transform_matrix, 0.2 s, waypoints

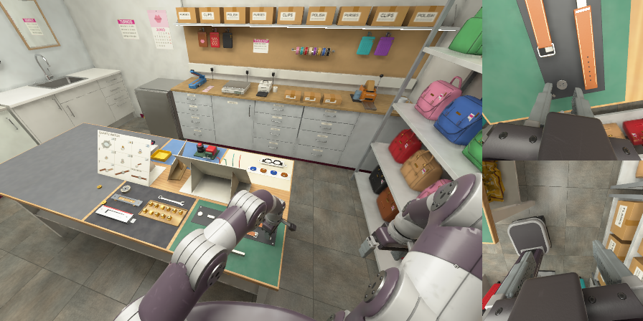R 323 -434 253, 0 0 -100, 0 -100 0, 94. L 480 -102 45, 0 0 -100, 81 -59 0, 34. Base. Camera 28 3 875, 77 6 -64, 7 -100 0
right matrix: 1.000 0.000 -0.002 0.323 0.000 -1.000 0.002 -0.434 -0.002 -0.002 -1.000 0.253; gripper: 0.094
left matrix: 0.591 0.807 -0.003 0.480 0.807 -0.591 0.001 -0.102 -0.001 -0.003 -1.000 0.045; gripper: 0.034
base: 0.000 0.000 0.000

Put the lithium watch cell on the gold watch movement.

right matrix: 1.000 0.000 -0.003 0.323 0.000 -1.000 0.001 -0.433 -0.003 -0.001 -1.000 0.253
left matrix: 0.591 0.807 -0.004 0.479 0.807 -0.591 0.001 -0.102 -0.001 -0.004 -1.000 0.031; gripper: 0.031
